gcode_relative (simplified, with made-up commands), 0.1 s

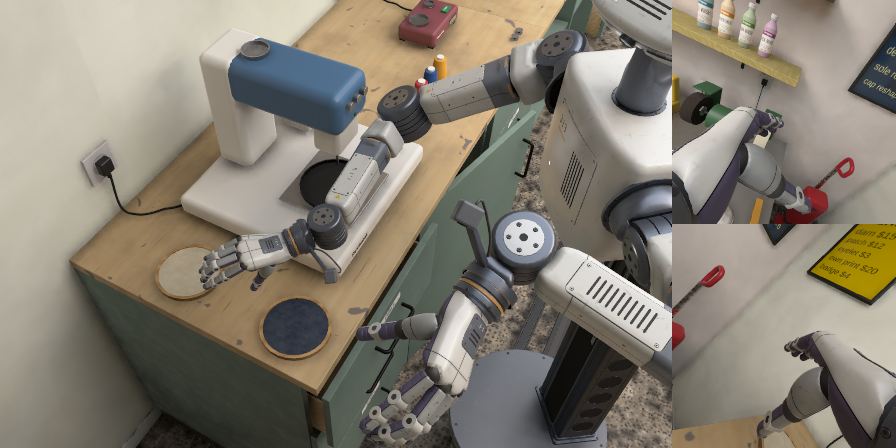R 743 -6 171, 67 7 -74, 69 30 66, 96, tips 15 -12 123, 21 106 124, 4 106 125, -13 107 122, -28 104 102. L 524 424 564, 88 0 -48, -5 -99 -10, 96, tips 15 12 123, 21 -106 124, 4 -106 125, -13 -107 122, -28 -104 102. Camera 566 749 1203, -3 -65 -76, -100 9 -4

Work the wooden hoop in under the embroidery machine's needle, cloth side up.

T1 G91 G1 X1.4 Y-4.9 Z-6.3 A2.0 B1.1 C-2.1 S96.0
